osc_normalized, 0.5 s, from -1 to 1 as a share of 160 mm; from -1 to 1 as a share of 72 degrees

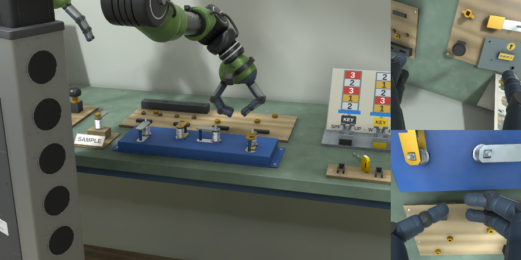R 364 -213 68, 0 -1 -100, -46 89 -1, 19, tips 0 -17 128, 12 18 130, -12 19 130. L 243 296 216, 8 -12 -99, -57 81 -15, 126, tips 0 75 145, 12 -74 147, -12 -74 147. Base. Camera -737 -1037 552, 70 62 -35, 65 -76 -1

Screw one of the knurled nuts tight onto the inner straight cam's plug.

[0.356, 0.547, -0.144, 0.001, 0.002, 0.061, 0.71, 0.000, -0.006, 0.006, 0.000, 0.000, 0.000, 0.000, 0.000, 0.008, 0.004, 0.002, -0.002, 0.000, 0.000, 0.000, -1.00, 0.000, 0.000, 0.000, 0.000, 0.000, 0.000, 0.000, 0.000, 0.000, 0.000, 0.000, 0.000]
